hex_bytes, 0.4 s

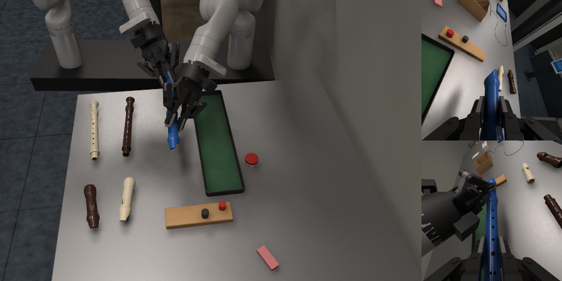R -101 647 798, 40 60 -69, -85 53 -2, 19. L -70 667 657, -34 57 -75, -73 -66 -17, 24. Camera 1649, 2 75 66, 100 -3 0

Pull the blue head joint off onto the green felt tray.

7FD7FB7F2800800800FF380E808814823800850FFF
